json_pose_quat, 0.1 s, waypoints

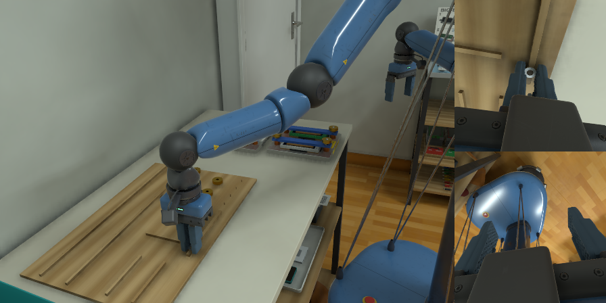R 243 -262 81, 0 0 -100, -26 -97 0, 94. L 229 761 25, 0 0 -100, -93 -37 0, 15. Base. Camera -324 1152 567, 66 -61 -44, -70 -71 -6
{"right": {"position": [0.243, -0.262, 0.081], "rotation": [0.001, -0.992, 0.130, 0.001], "gripper": 0.094}, "left": {"position": [0.229, 0.761, 0.025], "rotation": [0.001, 0.829, -0.560, 0.000], "gripper": 0.015}, "base": [0.000, 0.000, 0.000]}

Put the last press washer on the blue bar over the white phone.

{"right": {"position": [0.243, -0.262, 0.080]}, "left": {"position": [0.230, 0.759, 0.045], "rotation": [0.000, 0.829, -0.559, 0.000], "gripper": 0.009}}
